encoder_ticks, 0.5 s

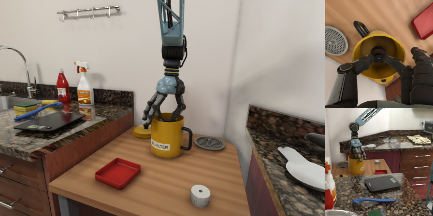R joints 79 78 49 82 -66 54 -119, 550 -565 157, -1 4 -100, -32 95 4, 24, tips 0 -25 176, 30 94 176, 0 23 178, -30 95 176. Torso joints 790. Camera -112 -523 368, 97 -2 -25, -2 -100 3
2942,2939,2602,2977,1300,2657,696,24,0,-25,176,30,94,176,0,23,178,-30,95,176,790

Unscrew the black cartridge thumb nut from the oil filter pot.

2843,2844,2400,2993,1549,2506,1087,36,0,-31,176,30,116,164,0,29,178,-30,119,161,788
